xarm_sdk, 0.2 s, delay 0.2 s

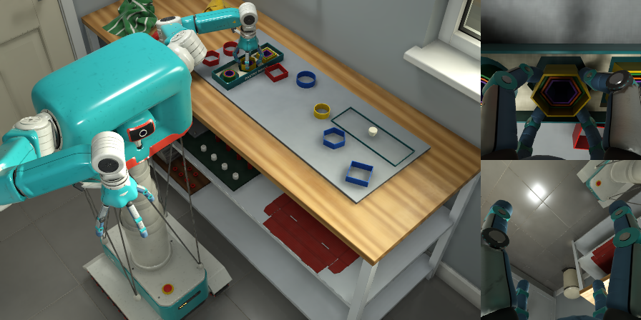R 431 -241 387, 0 0 -100, 0 100 0, 126, tips 0 -73 123, 72 0 123, 0 72 123, -72 0 123. L -104 643 51, 1 -1 -100, -67 74 -1, 56, tips 0 35 123, 35 0 123, 0 -35 123, -34 0 123. Base. Camera 1206 -560 1459, -50 44 -75, 67 74 -2
right.set_servo_cartesian([430.6, -241.1, 387.4, 179.9, 0.2, -180.0])
right.set_gripper_position(850)
right.move_thumb(0.0, -72.6, 123.2)
right.move_index(72.4, 0.0, 123.3)
right.move_middle(0.0, 72.4, 123.3)
right.move_ring(-72.4, 0.0, 123.3)
left.set_servo_cartesian([-103.5, 643.2, 51.2, -179.3, 0.0, -137.8])
left.set_gripper_position(381)
left.move_thumb(0.0, 35.0, 123.3)
left.move_index(35.2, 0.0, 122.9)
left.move_middle(0.0, -34.9, 122.9)
left.move_ring(-34.4, 0.0, 123.0)
base.move(0.0, 0.0, 0.0)

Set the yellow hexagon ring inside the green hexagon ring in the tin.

right.set_servo_cartesian([430.7, -241.1, 387.4, 179.9, 0.2, -180.0])
right.move_thumb(0.0, -72.5, 123.2)
left.set_servo_cartesian([-104.0, 643.6, 40.7, -179.3, 0.0, -137.8])
left.set_gripper_position(395)
left.move_thumb(0.0, 36.7, 123.3)
left.move_index(37.0, 0.0, 122.9)
left.move_middle(0.0, -36.5, 122.9)
left.move_ring(-36.2, 0.0, 123.1)
